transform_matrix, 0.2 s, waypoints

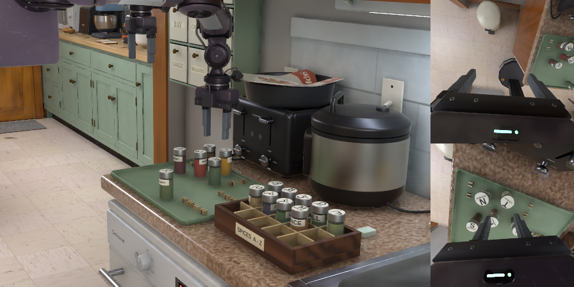R 550 -104 124, -1 0 -100, 38 -92 0, 48. L 510 243 291, 0 0 -100, 0 -100 0, 110. Base. Camera -370 -1468 527, 54 80 -25, 83 -55 1
right matrix: 0.924 0.383 -0.007 0.550 0.383 -0.924 -0.002 -0.104 -0.007 -0.001 -1.000 0.124; gripper: 0.048
left matrix: 1.000 0.000 -0.002 0.510 0.000 -1.000 0.001 0.243 -0.002 -0.001 -1.000 0.291; gripper: 0.110
base: 0.000 0.000 0.000

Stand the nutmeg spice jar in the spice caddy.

right matrix: 0.932 0.362 0.004 0.560 0.362 -0.932 0.001 -0.068 0.004 0.000 -1.000 0.118
left matrix: 1.000 0.000 -0.001 0.510 0.000 -1.000 0.001 0.243 -0.001 -0.001 -1.000 0.291
